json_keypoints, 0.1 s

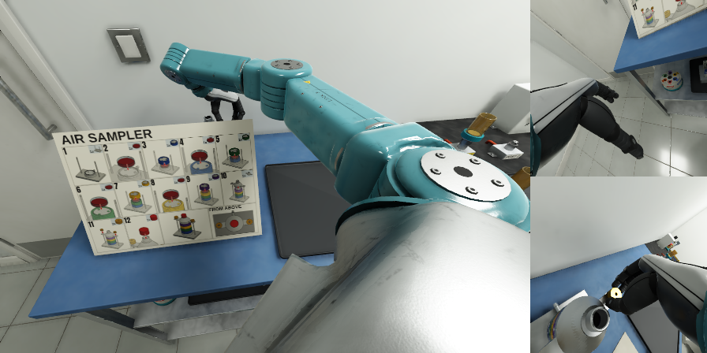R 575 -466 1001, 0 -1 -100, -40 -92 1, 22, tips 16 28 124, 21 65 125, 3 65 126. L 364 196 892, -6 0 -100, -100 0 6, 96, tips 15 12 123, 21 -106 124, 4 -106 125. Base. Head -53 46. Camera 119 -64 1361, 42 -55 -72, -80 -61 0
{"right": {"points": [575.3, -465.7, 1120.6, 583.8, -447.4, 1000.5, 567.1, -485.5, 1000.7], "thumb": [15.7, 28.2, 124.4], "index": [21.1, 64.6, 125.3], "middle": [3.4, 65.1, 125.7]}, "left": {"points": [371.7, 195.8, 1012.0, 306.6, 195.9, 895.7, 422.4, 195.8, 888.8], "thumb": [15.1, 12.0, 123.1], "index": [21.2, -105.7, 124.2], "middle": [4.1, -106.2, 125.3]}, "base": [0.0, 0.0, 0.000], "head": [-0.919, 0.801]}

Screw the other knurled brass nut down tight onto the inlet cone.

{"right": {"points": [575.2, -465.6, 1120.6, 575.3, -442.5, 1000.6, 574.3, -488.6, 1000.6], "thumb": [15.7, 26.5, 124.4], "index": [21.1, 67.6, 125.3], "middle": [3.4, 68.1, 125.7]}, "left": {"points": [371.5, 195.6, 1012.0, 306.4, 195.8, 895.7, 422.2, 195.8, 888.7]}, "base": [0.1, 0.1, 0.000]}
